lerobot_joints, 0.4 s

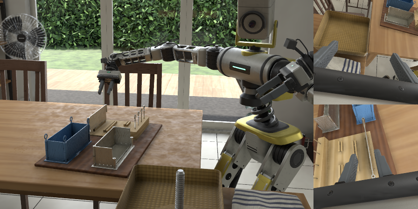R joints 88 80 -104 46 -26 76 -94, 453 -572 170, 53 57 -63, 73 -68 0, 35. L joints -13 68 63 123 -70 91 -12, 339 357 367, 63 -48 -62, -63 -77 -4, 110. Torso joints 358. Base. Camera 1099 1088 635, -47 -83 -29, -87 49 1
{"right_j1.pos": 87.8, "right_j2.pos": 79.9, "right_j3.pos": -103.7, "right_j4.pos": 46.0, "right_j5.pos": -26.5, "right_j6.pos": 76.4, "right_j7.pos": -94.5, "right_grip.pos": 32, "left_j1.pos": -13.4, "left_j2.pos": 68.3, "left_j3.pos": 63.0, "left_j4.pos": 123.3, "left_j5.pos": -70.3, "left_j6.pos": 90.5, "left_j7.pos": -12.5, "left_grip.pos": 100, "t1.pos": 358.4, "forward.pos": 0.0, "left.pos": 0.0, "turn_left.pos": 0.0}

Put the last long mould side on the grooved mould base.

{"right_j1.pos": 85.9, "right_j2.pos": 79.2, "right_j3.pos": -103.8, "right_j4.pos": 43.8, "right_j5.pos": -24.9, "right_j6.pos": 76.9, "right_j7.pos": -96.3, "right_grip.pos": 32, "left_j1.pos": -13.4, "left_j2.pos": 68.4, "left_j3.pos": 63.0, "left_j4.pos": 123.3, "left_j5.pos": -70.3, "left_j6.pos": 90.5, "left_j7.pos": -12.5, "left_grip.pos": 100, "t1.pos": 358.4, "forward.pos": -0.2, "left.pos": 0.1, "turn_left.pos": 0.0}
